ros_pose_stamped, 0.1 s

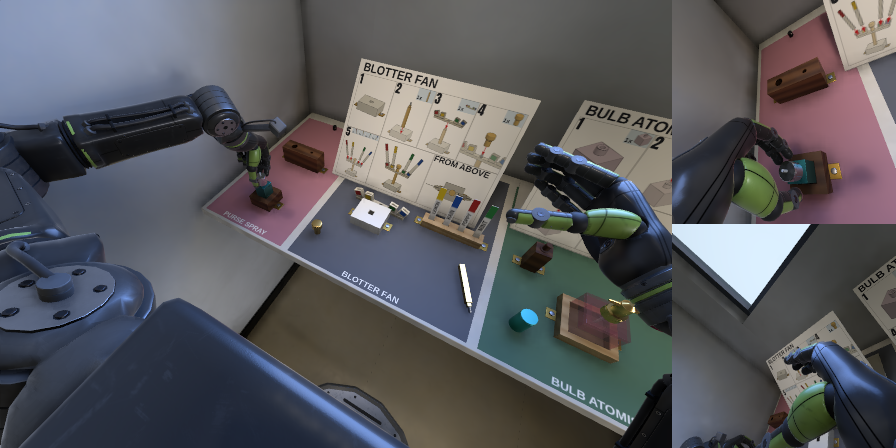R 411 -45 328, 9 100 -4, 99 -8 8, 96, tips 15 -12 123, 21 106 124, 4 106 125, -13 107 122, -28 104 102. L 442 455 89, -16 -5 -99, -91 -39 17, 35, tips 15 -21 124, 23 -72 126, 6 -72 125, -10 -40 66, -21 -39 60. Base. Camera 87 39 557, 54 30 -79, 49 -87 0
right_pose: {position: {x: 0.4107, y: -0.0448, z: 0.3278}, orientation: {x: -0.512, y: -0.507, z: -0.528, w: 0.449}}
right_gripper: {position: 0.0960}
right_thumb: {thumb_x: 0.0149, thumb_y: -0.0120, thumb_z: 0.1231}
right_index: {index_x: 0.0211, index_y: 0.1056, index_z: 0.1242}
right_middle: {middle_x: 0.0039, middle_y: 0.1063, middle_z: 0.1253}
right_ring: {ring_x: -0.0126, ring_y: 0.1067, ring_z: 0.1216}
right_little: {little_x: -0.0282, little_y: 0.1044, little_z: 0.1022}
left_pose: {position: {x: 0.4422, y: 0.4552, z: 0.0887}, orientation: {x: 0.831, y: -0.550, z: -0.056, w: 0.065}}
left_gripper: {position: 0.0355}
left_thumb: {thumb_x: 0.0145, thumb_y: -0.0214, thumb_z: 0.1244}
left_index: {index_x: 0.0234, index_y: -0.0716, index_z: 0.1257}
left_middle: {middle_x: 0.0060, middle_y: -0.0721, middle_z: 0.1253}
left_ring: {ring_x: -0.0098, ring_y: -0.0399, ring_z: 0.0658}
left_little: {little_x: -0.0212, little_y: -0.0388, little_z: 0.0597}
base: {forward: 0.0000, left: 0.0000, turn_left: 0.000}

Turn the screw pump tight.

right_pose: {position: {x: 0.4108, y: -0.0448, z: 0.3277}, orientation: {x: -0.511, y: -0.507, z: -0.529, w: 0.449}}
left_pose: {position: {x: 0.4438, y: 0.4551, z: 0.0902}, orientation: {x: 0.930, y: -0.357, z: -0.039, w: 0.072}}
left_gripper: {position: 0.0354}
left_thumb: {thumb_x: 0.0147, thumb_y: -0.0208, thumb_z: 0.1244}
left_middle: {middle_x: 0.0060, middle_y: -0.0725, middle_z: 0.1253}
left_ring: {ring_x: -0.0099, ring_y: -0.0399, ring_z: 0.0659}
left_little: {little_x: -0.0210, little_y: -0.0388, little_z: 0.0592}
base: {forward: 0.0002, left: 0.0000, turn_left: 0.000}
